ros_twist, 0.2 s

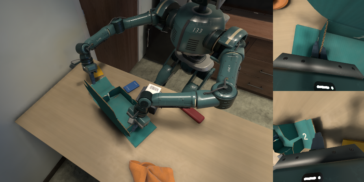R 630 -232 54, 17 38 -91, 3 -92 -38, 0. L 624 146 20, 41 2 -91, 5 -100 0, 3. Base. Camera 780 377 734, -37 -46 -81, -77 64 -1

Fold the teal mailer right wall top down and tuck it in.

right_twist: {linear: {x: -0.006, y: 0.102, z: -0.068}, angular: {x: 0.67, y: 0.06, z: 0.02}}
right_gripper: {position: 0.000}
left_twist: {linear: {x: 0.000, y: 0.000, z: 0.000}, angular: {x: 0.00, y: 0.00, z: 0.00}}
left_gripper: {position: 0.000}
cmd_vel: {linear: {x: 0.000, y: 0.001}, angular: {z: 0.00}}
